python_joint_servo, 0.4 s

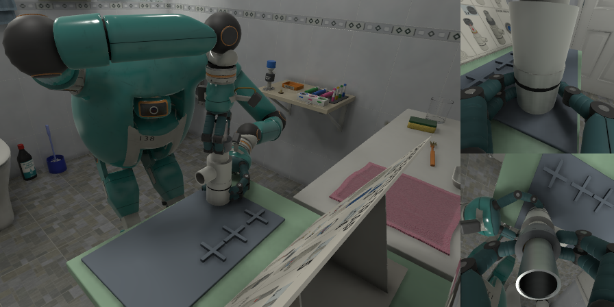R joints 132 48 -79 97 -72 91 -52, 480 -18 948, 0 2 -100, 64 -76 -1, 44, tips 0 -31 130, 12 30 130, -12 30 130. L joints 46 47 -35 129 -148 29 -74, 477 -13 832, 53 -82 -20, -84 -54 1, 50, tips 0 34 145, 12 -33 146, -12 -34 146. Torso joints 355. Camera 966 -380 1254, -69 55 -47, 61 79 4
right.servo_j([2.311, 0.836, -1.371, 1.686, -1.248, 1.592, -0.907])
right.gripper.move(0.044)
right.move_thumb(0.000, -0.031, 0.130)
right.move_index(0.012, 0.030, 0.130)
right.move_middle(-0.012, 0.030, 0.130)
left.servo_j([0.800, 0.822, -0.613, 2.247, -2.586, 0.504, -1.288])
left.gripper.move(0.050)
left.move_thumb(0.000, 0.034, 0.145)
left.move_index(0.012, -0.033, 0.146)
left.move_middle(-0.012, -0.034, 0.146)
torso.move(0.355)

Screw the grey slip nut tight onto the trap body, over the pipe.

right.servo_j([2.379, 0.834, -1.465, 1.668, -1.190, 1.543, -0.078])
right.gripper.move(0.029)
right.move_thumb(0.000, -0.022, 0.125)
right.move_index(0.012, 0.021, 0.127)
right.move_middle(-0.012, 0.021, 0.127)
left.servo_j([0.799, 0.820, -0.612, 2.246, -2.588, 0.506, -1.287])
left.gripper.move(0.036)
left.move_thumb(0.000, -0.001, 0.132)
left.move_index(0.012, -0.005, 0.137)
left.move_middle(-0.012, -0.005, 0.137)
